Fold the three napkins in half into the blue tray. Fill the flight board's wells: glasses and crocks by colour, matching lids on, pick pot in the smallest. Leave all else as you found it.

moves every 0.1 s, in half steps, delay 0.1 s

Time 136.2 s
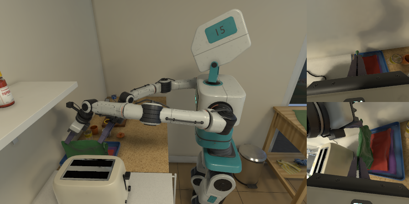C527 R430649425449569449504562579008e518606512 L387647425439579503505500600002e499589395

R498512492 L500510488
R499516496 L498516492
R500520500 L499518496
R500520502 L500518498
R501516504 L500516500
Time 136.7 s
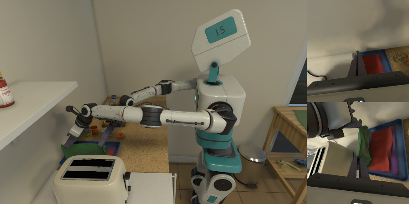C527 R430653423449569449504562579008e518608510 L387651422439579503505500600002e499590393

R499512506 L500514502
R500508512 L501508506
R500504518e496492521 L499502506
R498500523e497490525 L500500508
R500498520e496498519 L502502508
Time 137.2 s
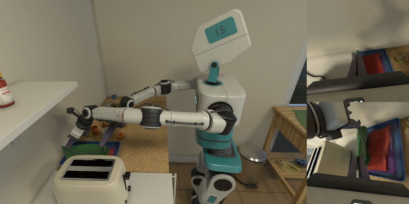C527 R429655427449569449504562579008e518609513 L387653423439579503505500600002e498591394

R500500518 L502500508
R500502518 L500500508
R500502520 L500502508
R498500521 L500502508
R498500521 L502502508
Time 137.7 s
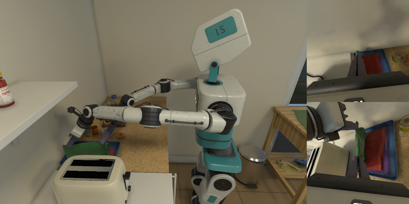C527 R429655432449569449504562579008e517609519 L387654426439579503505500600002e498591395

R500500518 L502502508
R499502515 L499500506
R500502510 L499500504
hold
hold
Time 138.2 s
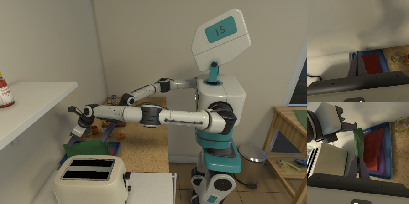C527 R429655436449569449504562579008e517610523 L388654427439579503505500600002e498592396

R500500500
hold
hold
hold
R499500504 L500500500
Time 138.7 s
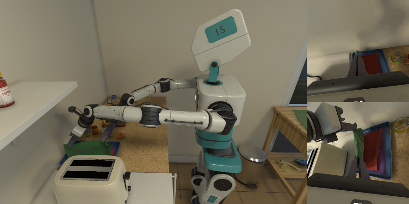C527 R429655436449569449504562579008e517610523 L388654427439579503505500600002e498592396

R499500506 L500500502
R498500511 L501500504
R498500511 L501500506
R498500513 L499500506
R500500510502498500500
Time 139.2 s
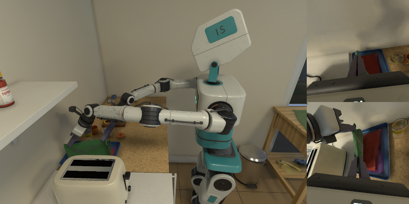C527 R429655438449569449504562579008e517610525 L388654428439579503505500600002e498592397

R500500508 L501502504
R497498507500500500500 L500502502500500502500
R499498504 L500500502
hold
hold
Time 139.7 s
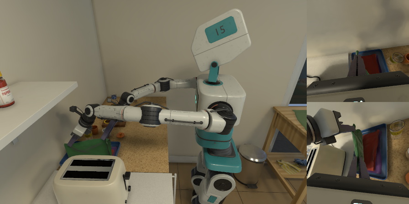C527 R428655440449569449504561579008e517610526 L388654429438578503505500600002e498591397

hold
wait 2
R500506498 L500502500
R502512498 L500506500
R502518498 L499510504500500498500
R502520500 L500510508
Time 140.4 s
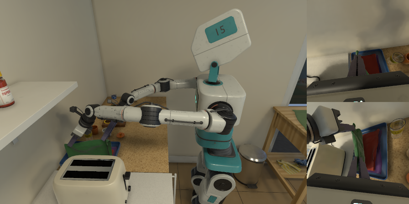C527 R429657440449569449504561579008e517610526 L388655429438579503505500600002e498592397

R502520502 L500510512
R503518504498500500500 L501510514
R505516505 L501510518
R503514506 L500508520
R503510506 L500508522
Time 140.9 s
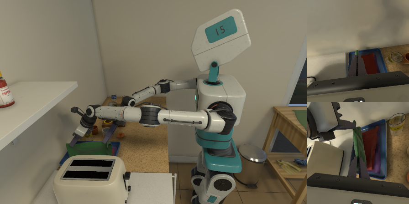C527 R429662440449569448504562578008e518614527 L388658433439579503505500600002e497594400

R502510508 L502508520
R502512510 L501510518
R504512509 L500510520
R502512512 L500512520
R500512512e500498510 L501512518
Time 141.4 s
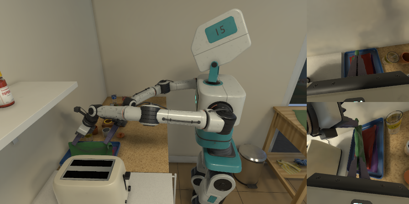C527 R430665443449569448504562578008e518615530 L388660439439579503505500600002e497596404

R500512512 L501512518
R502510510 L501512518
R504512509 L500512518
R502512510 L500514518
R500512510 L501516516
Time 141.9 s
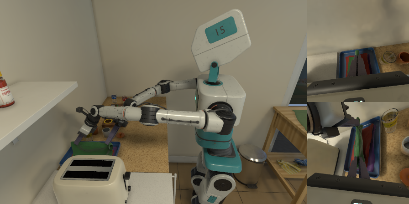C527 R431668446449569448504562578008e519616533 L388664444439579503505500600002e497598409

R500512510 L501514516
R502512510 L501514516
R502512508 L501516514
R502514508 L501518514
R500514510 L499518515
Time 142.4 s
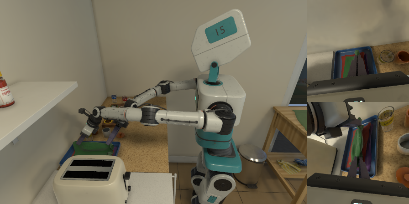C527 R431672448449569448504562578008e519618535 L389669448439579503505500600002e497602413

R500512510 L499516515
R502512508 L501518514
R501512506 L500518512
R501514506 L502520512
R502514508 L502518512
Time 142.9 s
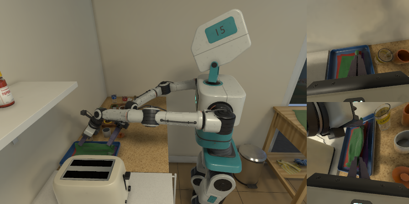C527 R431675451449569448504562578008e520620537 L389674452439579503505500600002e497607418

R502512508 L500518510
R501508506 L502516508
R501506504 L501510504
L500504502
L500502502
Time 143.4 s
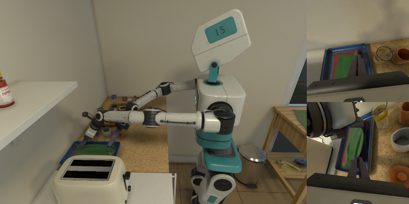C527 R431678452449569448504562578008e520622538 L389677454439579503505500600002e498610422

hold
hold
R500500502 L501500504
R501500506 L501500506
R500500508 L500500508
R500500508500500500516 L500500508500500500522
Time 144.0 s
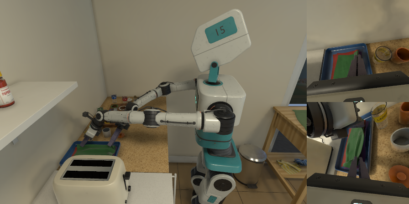C527 R431678453449569448504562578008e520622538 L389677455439579503505500600002e498611423

hold
hold
hold
hold
hold
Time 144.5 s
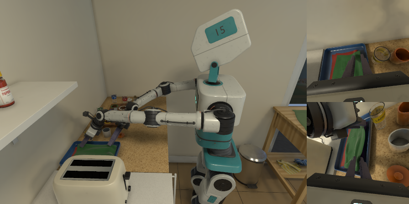C527 R431678454449569448504562578024e521622539 L389678456439579503505500600024e499612425

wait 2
R502498502 L500498500
R505492505 L504490501
R510482510 L512480500
R513470516 L518468497
R515460515 L522458496
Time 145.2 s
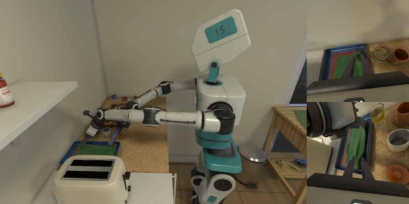C527 R433676455449569448504562578024e521621542 L390675456439579503505500600024e498608420

R517452513e503470528 L522448496
R516446511e503462526 L521444494
R516444511 L519442494
R514446511 L518442497
R512452512 L514450499
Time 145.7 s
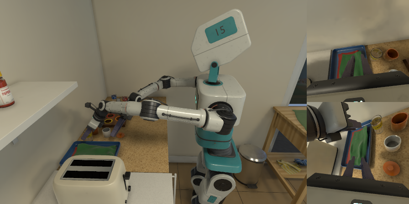C527 R437662459449569448504562578024e522613549 L396661454438579503505500600024e497592410

R510464510 L512462500
R505482505 L506480499
L502494500
hold
hold
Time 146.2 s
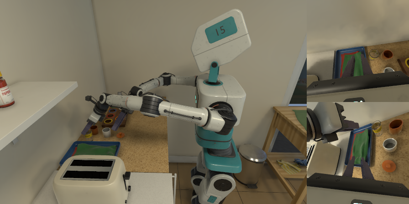C527 R439655461449569448504562578024e523609552 L398653454439579503505500600024e499586407

R499496504504498501503 L519492494499500496500
R498494511510496500506 L540484486498500492500
R499492515514496497500 L559476476498502492500
R497490517516496497509 L570474472500504488500
R496490519516494499500 L576472471499504486500
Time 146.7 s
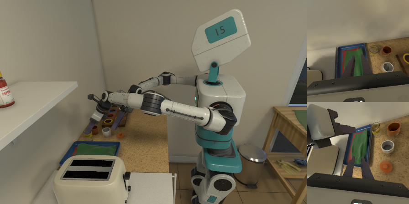C527 R439654463451572452502557582030e522607551 L406649451442581503506501600024e501580400

R496490519516494499504 L578474473499502486500
R496492519516496499500 L578478471499502486500
R496492519516496499503 L578480471499504486500
R495494517516494499500 L579484468499504486500
R495494515515494501503 L581490468497502484500
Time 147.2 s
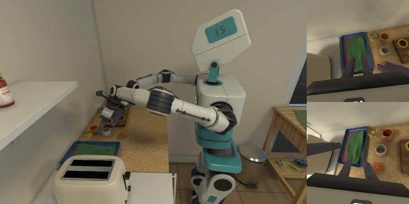C527 R438651468454580461499544590040e521602548 L427642443452588504509500600024e508570384

R493494518515496501500 L582494470497502484500
R493494518515496501503 L582496470499502484500
R493494516513494502500 L581498468499502484500
R491496514513494502500 L583498467497502484500e532490457
R491496514513496502500 L583498467497502484500e533490461
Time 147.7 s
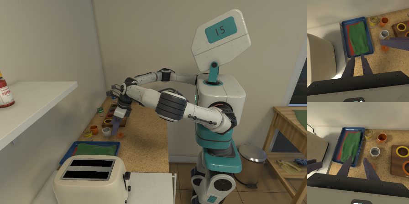C527 R436649473455584469493531595046e521598545 L450640434464593504511500599024e516568370

R491496514513496502505 L581498468499502486500e533498459
R491494514513494502500 L581500466499502486500e532504457
R489494514513494502500 L581500466497502484500e531506459
R488496512513496502500 L581498468497502484500e530508464
R488498512513496502504 L581498468497502484500e532510463
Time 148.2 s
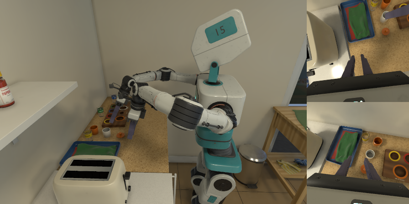C527 R433648477455586477488519597051e520596541 L472640425475597503514500599024e525567358

R486496511513496502500 L581500468497502484500e532512463
R486496511511496502500 L581500468499502484500e534514463
R488498511511496502500 L581500468499504484500e531522461
R486498511511496502504 L583500467497504484500e525536462
R485498509511496502500 L581500466497502484500
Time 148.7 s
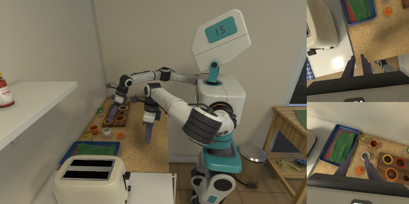C527 R430647480455588485484508598055e519594536 L495639416489599502516500599024e535572347

R485498509511496502500 L577500467497500486500
R489500506509496502500 L562498474498502488500
R493500503 L544500483498502490500
R494502501502500500500 L521500492
R498502500
